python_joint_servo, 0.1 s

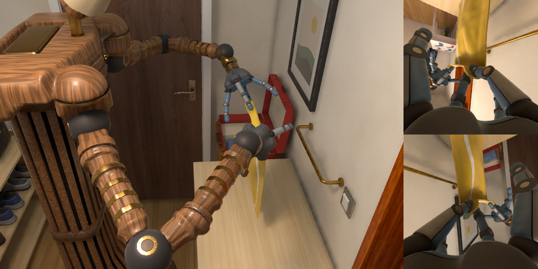R joints 69 75 -86 124 -87 46 125, 649 -109 571, 35 76 -55, -40 65 65, 0, tips 0 -5 181, 116 0 177, 0 12 182, -116 0 177. L joints 71 77 -87 122 -80 45 118, 651 131 576, 33 -77 -54, 41 63 -65, 0, tips 0 9 181, 115 0 177, 1 -8 183, -115 0 177. Torso joints 549. Base. Camera 381 -1128 1341, 4 81 -58, 100 -5 -1
right.servo_j([1.200, 1.307, -1.503, 2.173, -1.523, 0.804, 2.185])
right.gripper.move(0.000)
right.move_thumb(0.000, -0.005, 0.181)
right.move_index(0.116, 0.000, 0.177)
right.move_middle(0.000, 0.012, 0.182)
right.move_ring(-0.116, 0.000, 0.177)
left.servo_j([1.234, 1.346, -1.514, 2.137, -1.390, 0.788, 2.055])
left.gripper.move(0.000)
left.move_thumb(0.000, 0.009, 0.181)
left.move_index(0.115, 0.000, 0.177)
left.move_middle(0.001, -0.008, 0.183)
left.move_ring(-0.115, 0.000, 0.177)
torso.move(0.549)
base.move(0.000, 0.000, 0.000)

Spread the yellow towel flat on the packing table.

right.servo_j([1.175, 1.297, -1.504, 2.124, -1.536, 0.790, 2.152])
right.move_thumb(0.000, 0.022, 0.164)
right.move_index(0.115, 0.000, 0.177)
right.move_middle(0.000, -0.028, 0.153)
left.servo_j([1.203, 1.330, -1.509, 2.090, -1.415, 0.786, 2.033])
left.move_thumb(0.000, -0.018, 0.163)
left.move_middle(0.000, 0.034, 0.154)
left.move_ring(-0.115, 0.000, 0.178)
torso.move(0.548)
